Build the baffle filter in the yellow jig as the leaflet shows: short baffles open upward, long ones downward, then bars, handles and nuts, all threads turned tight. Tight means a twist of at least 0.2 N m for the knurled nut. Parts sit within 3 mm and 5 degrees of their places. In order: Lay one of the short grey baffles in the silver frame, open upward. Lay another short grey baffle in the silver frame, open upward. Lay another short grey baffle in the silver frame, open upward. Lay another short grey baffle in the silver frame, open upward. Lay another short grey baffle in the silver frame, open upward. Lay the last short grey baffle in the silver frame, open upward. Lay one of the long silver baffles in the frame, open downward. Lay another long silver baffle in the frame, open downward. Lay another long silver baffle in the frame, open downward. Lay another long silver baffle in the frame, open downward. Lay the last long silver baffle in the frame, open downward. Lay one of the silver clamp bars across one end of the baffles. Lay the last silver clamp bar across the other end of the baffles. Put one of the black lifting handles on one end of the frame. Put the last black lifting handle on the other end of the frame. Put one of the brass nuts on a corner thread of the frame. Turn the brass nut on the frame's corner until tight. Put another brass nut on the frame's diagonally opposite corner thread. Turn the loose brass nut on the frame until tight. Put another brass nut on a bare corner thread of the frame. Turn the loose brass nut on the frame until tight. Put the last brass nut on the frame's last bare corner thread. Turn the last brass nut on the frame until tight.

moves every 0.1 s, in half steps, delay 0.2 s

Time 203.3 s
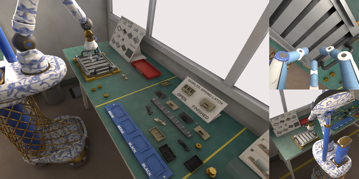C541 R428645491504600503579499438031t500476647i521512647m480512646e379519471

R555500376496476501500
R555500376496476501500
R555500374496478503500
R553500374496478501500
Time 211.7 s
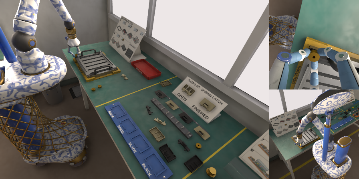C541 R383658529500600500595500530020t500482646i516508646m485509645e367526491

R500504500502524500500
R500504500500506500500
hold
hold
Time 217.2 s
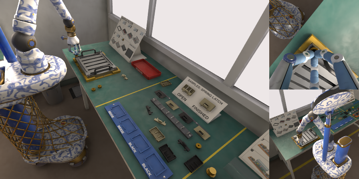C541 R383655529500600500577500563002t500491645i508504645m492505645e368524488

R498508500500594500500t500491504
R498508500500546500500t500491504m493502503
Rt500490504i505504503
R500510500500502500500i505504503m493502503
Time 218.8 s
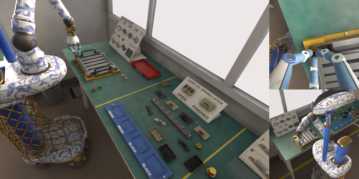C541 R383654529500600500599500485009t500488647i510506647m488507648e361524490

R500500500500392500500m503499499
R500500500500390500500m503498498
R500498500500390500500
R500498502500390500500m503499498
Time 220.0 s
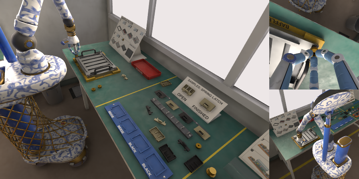C541 R383654529500600500447500585007t500488647i510506647m490505646e378524483

R498500498500392500500
R500504500500408500500
R500510500500448500500
R500514500500502500500
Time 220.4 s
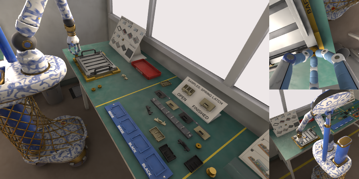C541 R383654529500600500402500522007t500488647i510506647m490505646e385526481

R500512500500562500500i500499500
R500512500500604500500
R500512500500622502500
R500512500500626502500t500499500
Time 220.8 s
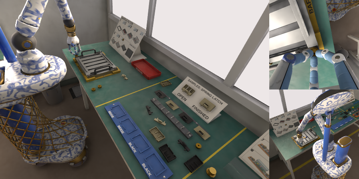C541 R383654529500600500411500545007t500489646i510507646m490505646e384526482

R500512500500626502500i500498500
R500512498500624500500
R500512498500624500500t500499501
R500512498500626502500m500500501
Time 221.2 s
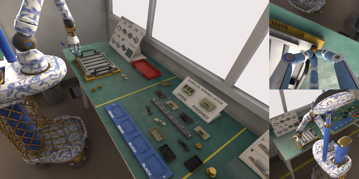C541 R383655530500600500468500595006t500489646i510506646m490505646e379525484

R500512498500626502500
R500512498500624502500
R500512498500624500500t500497502i500499501
R500512498498624500500
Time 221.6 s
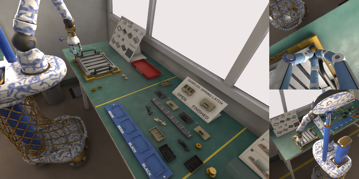C541 R383655530500600501553500585006t500490646i510506646m491506646e371524487

R498512498498626502500m499499501
R498512498500626502500m498499501
R498512498500624500500
R498512498500624500500t500496502
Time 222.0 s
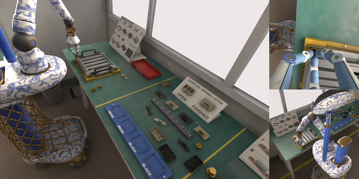C541 R383655530500600500599500513006t500490646i510505647m491506646e364524489

R498512498500624502500
R498512498500626502500
R498512498500626502500
R496512501500606500500i500500501m497500502
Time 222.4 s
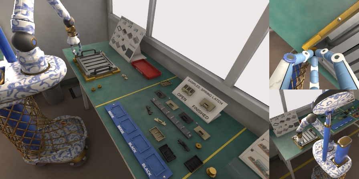C541 R383655529500600501573501432006t500489646i510505647m491506646e357525492

R496512501498560500500t500496502
R498512500498522500500i500501501
hold
Rt500496501m496500501
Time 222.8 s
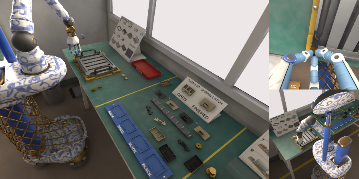C541 R383655529500600500522500402006t500489647i510505647m491505647e351526494

R498510502
R498502502i500502501
R496498503500484500500t500496502m496501502
R498498500500438500500
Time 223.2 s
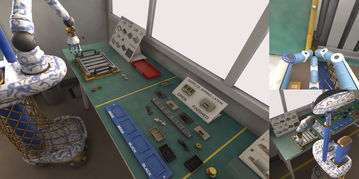C541 R383655529500600500522500402007t500487647i510505647m490505647e351526494

R500498500500400500500t500501500i500501500
R502500500500382500500t500503499
R500500500500380500500i500499499m501501499
R500498500500380500500t500502499m502500499
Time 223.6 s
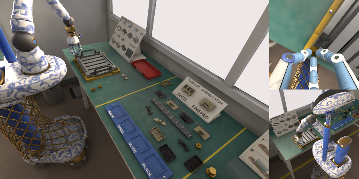C541 R383654529500600500575500433010t500486648i510507647m487506648e356525492

R500498502500380500500m502500499
R500500502500378500500m502500499
R500500500500378500500
R500500498500380500500
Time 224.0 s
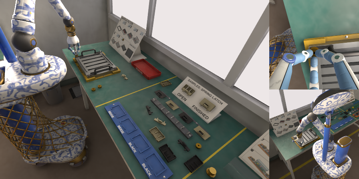C541 R383654529500600500600500504008t500488647i510506647m489506647e361524490

R500500498500380500500
R500500500500380500500
R500500500500380500500
R500500500500380498500
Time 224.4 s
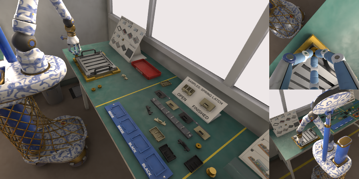C541 R383654529500600500551500586007t500488647i510506647m490506646e370523487

R500500500500380498500
R500500500500380500500
R500500500500378500500
R500500500500378498500
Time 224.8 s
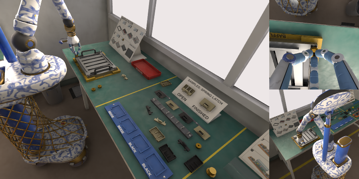C541 R383654529500600500466500594007t500488647i510506647m490506646e377524484

R500500500500380498500
R500500500500380500500
R500504500500398500500
R500510500500442500500
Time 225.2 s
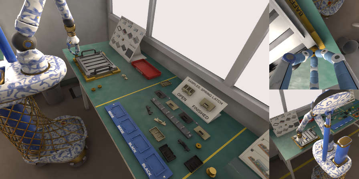C541 R383654529500600500410500543007t500488647i510506647m490506646e382525482

R500514498500500500500
R500514500500562500500
R498514500500606500500
R498512500500622502500m500499501
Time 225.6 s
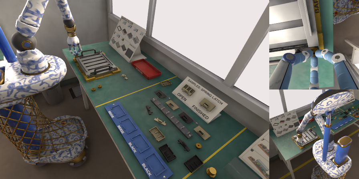C541 R383655529500600500401500517007t500489646i510506646m490506646e387526481

R500512500500624502500
R500512498500626502500
R500512498500626502500i500500501
R500514498500624502500
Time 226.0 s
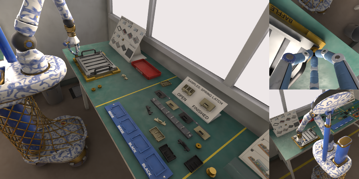C541 R383655530501600500458500591007t500489646i510506646m490506646e378524484

R500514498500624502500t500499501i501500501
R498514498500626502500
R498514498500626502500
R498514498500624502500m499498500
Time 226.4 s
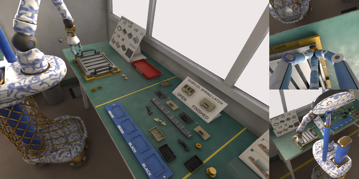C541 R383655529500600501543499590006t500489646i510506646m490506646e371524487

R498514498500624502500
R498514500500626502500t500498502m499498501
R500514500500626502500m499497501
R500514500500624502500i501499501
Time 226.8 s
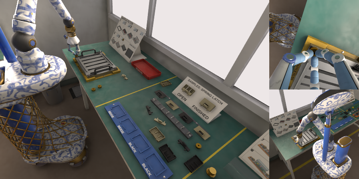C541 R383655529500600500597500524006t500489646i510506646m490507646e364524489

R500514500500624500500m498497501
R498514500500624500500
R498514500500624500500
R498514500500626500500t500497501m497497501
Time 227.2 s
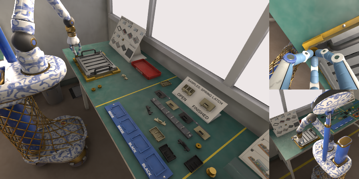C541 R383655529500600500580500440006t500489647i510506647m491506647e357525492

R498514500500608500500
R500514500500562500500
hold
Ri501501501
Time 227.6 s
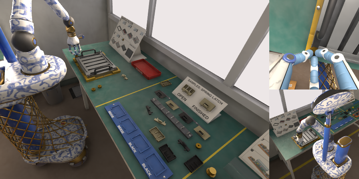C541 R383655529500600500523501403006t500489647i510505647m491505646e351526494

Rm496498501
R498510502
R498504502
R498498500500484500500i501502501
R498498500500440500500
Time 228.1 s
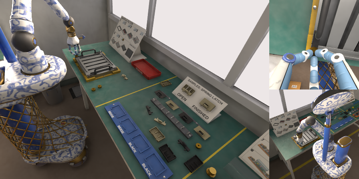C541 R383655529500600500522500402006t500489647i510505647m490504646e350526494

R500498500500400500500m498501501
R502498502500382500500t500501499i501500500m500502500
R502498502500380498500i500499499m502502499
R500500500500380498500
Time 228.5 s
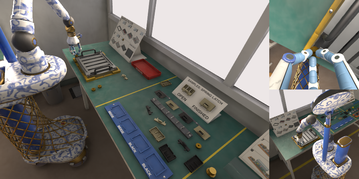C541 R383654529500600500575500433010t500487647i511507647m487504648e356525492

R500500500500378500500t500501500m502501500
R500500500500378500500m501501500
R500500500500380500500
R500500500500380500500
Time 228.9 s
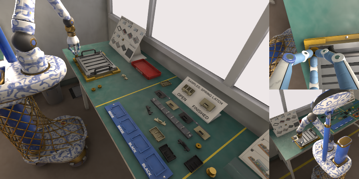C541 R383654529500600500600500505007t500488647i510506646m489505647e361524490

R500500500500380500500e527500492
R500500500500380498500
R500500500500380498500
R500500500500378500500
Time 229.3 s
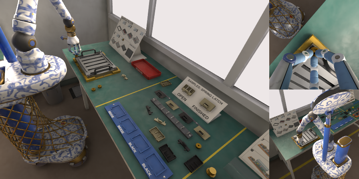C541 R383654529500600500560500580007t500489647i510506646m490506647e367523488

R500500500498380500500
R500500500500380498500
R500500500500380498500
R500500500500380500500
